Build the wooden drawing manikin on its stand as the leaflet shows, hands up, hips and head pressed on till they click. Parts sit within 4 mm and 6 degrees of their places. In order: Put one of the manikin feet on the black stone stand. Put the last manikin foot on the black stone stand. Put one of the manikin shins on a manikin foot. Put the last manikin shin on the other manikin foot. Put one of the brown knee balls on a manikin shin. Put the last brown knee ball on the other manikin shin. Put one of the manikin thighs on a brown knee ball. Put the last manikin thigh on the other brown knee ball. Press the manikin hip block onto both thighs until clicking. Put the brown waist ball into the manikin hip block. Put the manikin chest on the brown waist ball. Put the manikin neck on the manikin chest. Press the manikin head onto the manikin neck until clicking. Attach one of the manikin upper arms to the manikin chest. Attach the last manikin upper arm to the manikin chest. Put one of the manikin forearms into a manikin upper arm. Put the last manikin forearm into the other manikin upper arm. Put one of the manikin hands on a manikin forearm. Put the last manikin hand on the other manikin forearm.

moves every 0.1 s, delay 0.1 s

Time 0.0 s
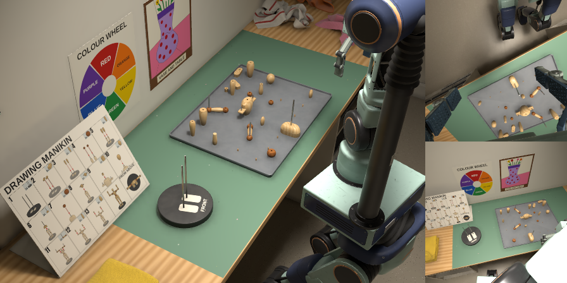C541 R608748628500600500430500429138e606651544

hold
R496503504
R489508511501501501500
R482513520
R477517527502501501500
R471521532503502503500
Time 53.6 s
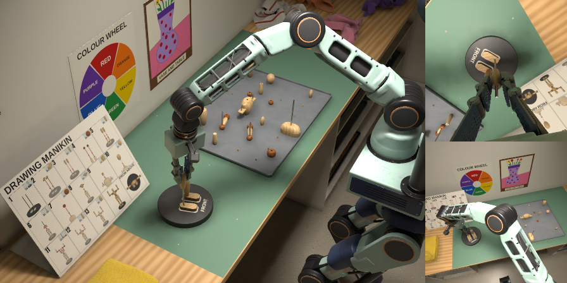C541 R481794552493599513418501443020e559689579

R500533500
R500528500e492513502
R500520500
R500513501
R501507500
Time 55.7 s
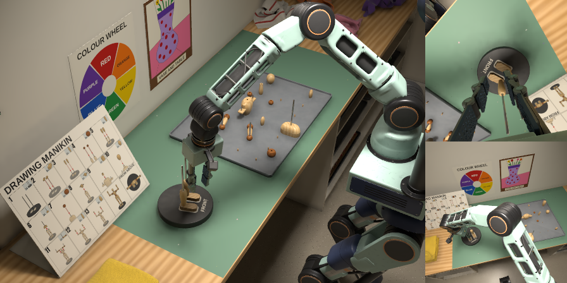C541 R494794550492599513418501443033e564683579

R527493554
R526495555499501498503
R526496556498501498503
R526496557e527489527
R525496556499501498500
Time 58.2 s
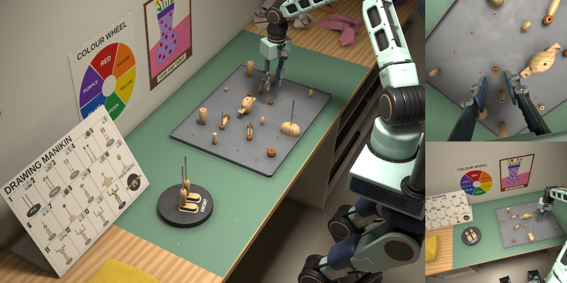C541 R555808688500600500414500450036e614690641

R500519500
R500510500
R500503500500500499500
hold
hold
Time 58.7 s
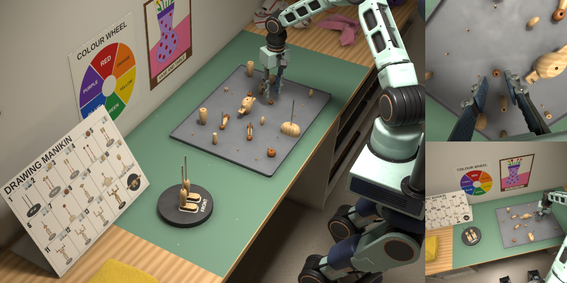C541 R555815688501600500414501450036e611695644

R500508500
R500516500
R500519500e500511506
R500517500500500501500
R500514500
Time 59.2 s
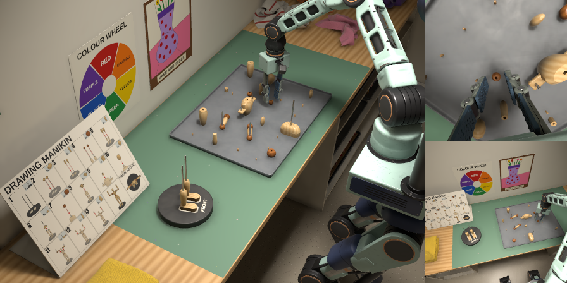C541 R555822688501600500414501450036e611698646

R500510500
R499505500
hold
hold
R501500500500500500464
hold
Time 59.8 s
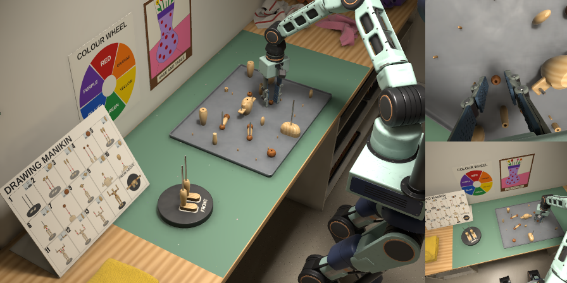C541 R555825688500600500414500450036e610701647

R500500500
hold
hold
hold
hold
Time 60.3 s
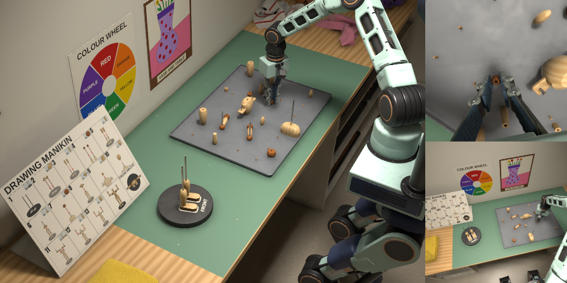C541 R555825689500600500414500450018e610701647

hold
R500491500
R500481499
R499470497
R496462494
R492455486
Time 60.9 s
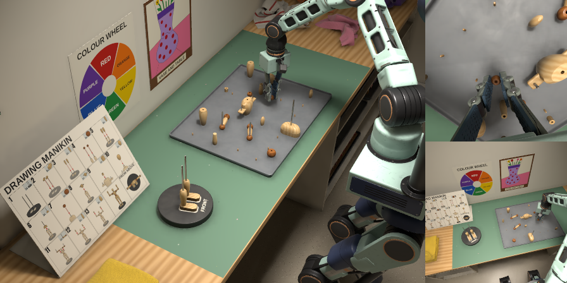C541 R555818688500600501413500450018e612696644

R487452477e503472480
R481456467500499499500
R478462461
R474469455499499500500
R472475452499499500500
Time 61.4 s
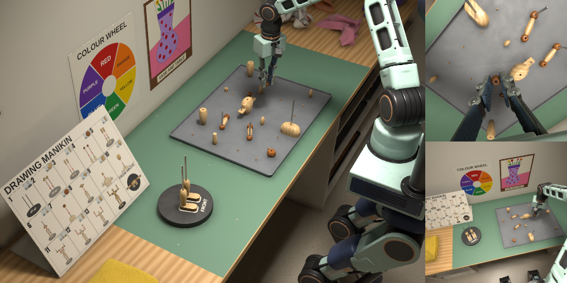C541 R547794674501600502414501449018e612680632

R471481450e488486480
R470485448499499500500e488489483
R471488449e486491483
R470489448499499500500e484493482
R470490448e483496483
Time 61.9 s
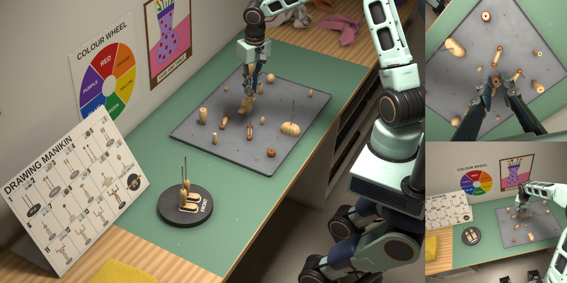C541 R532783646500600501415501448018e605672620

R469490447500499500500e482497483
R470490448500498500500
R470490448
R469490448
R470490448499499500500
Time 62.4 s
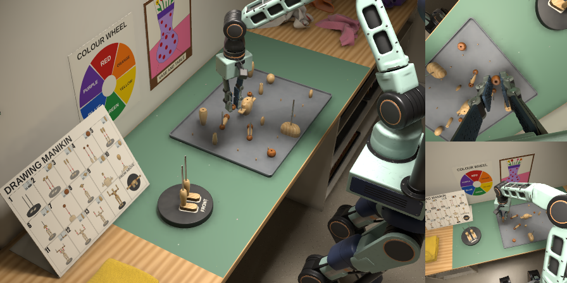C541 R516778616501600501416501446018e595670610

R470491448e478506487
R470490448500499501500e477508486
R469490447500499501500
R469490447
R470491448499499500500
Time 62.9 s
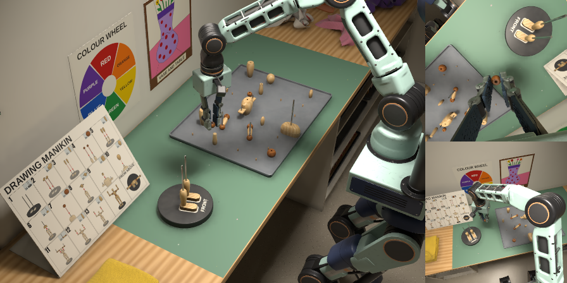C541 R500772587501600501417501445018e581674601

R471491450
R473492454500499501500
R476494459e478515481
R481499465
R485506474
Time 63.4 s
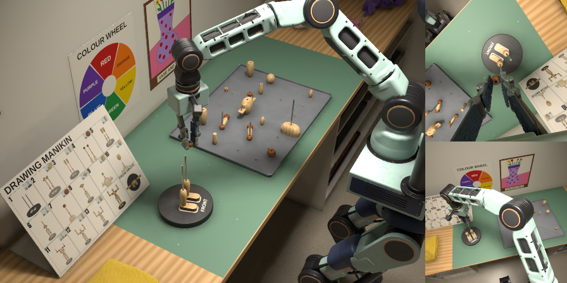C541 R485767560501600501418501443018e567682588

R491511484
R496512494
R499508499
hold
hold
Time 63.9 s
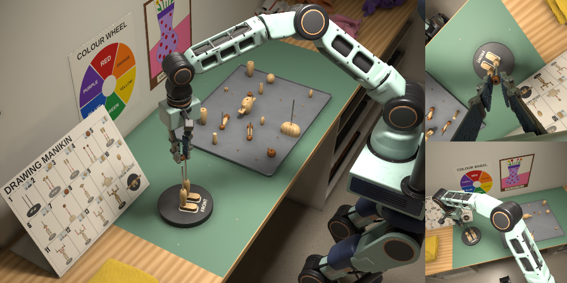C541 R481772553500600501418501443018e561687583

hold
R500501500
R500503500
R500505500
R500505500
R500505500
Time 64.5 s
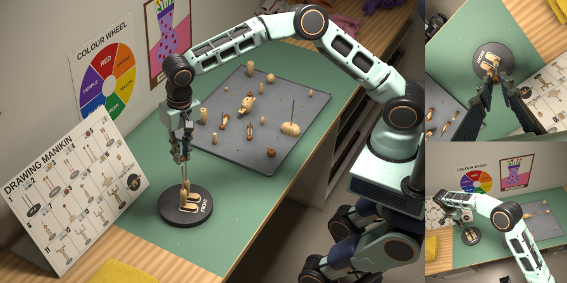C541 R481773553500600501418500443018e561687584

R500506500
R500506500
R500505500
R500505500
R500506500
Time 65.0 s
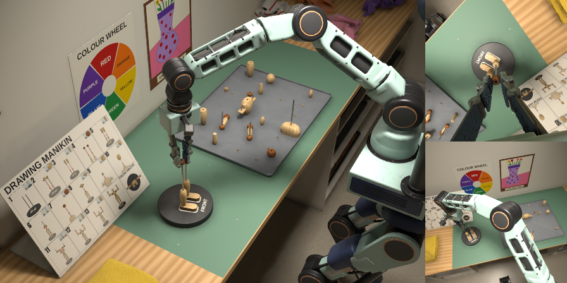C541 R481776553500600501418500443018e561688584

R500506500
R500505500
R500504500
hold
hold
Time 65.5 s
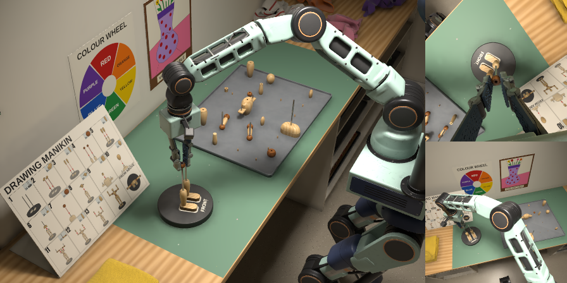C541 R481779553500600501418500443018e560688584

hold
R500507500
R500515500
R500523500
R500527500
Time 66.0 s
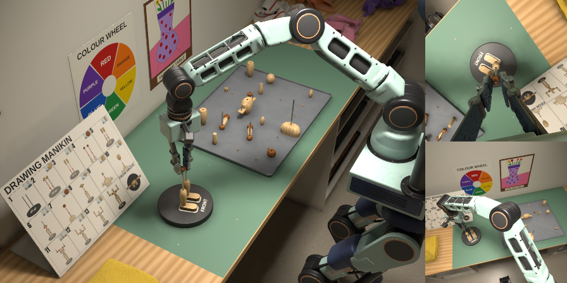C541 R481784553500600501418501443018e559689584

R500529500e493512505
R500529500
R500525500
R500521500
R500515500
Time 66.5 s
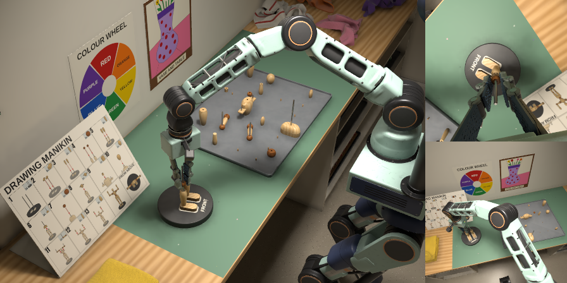C541 R481798553500600501418501443018e556695585

R500510500
R500505500
hold
hold
hold
R500500500500499500514
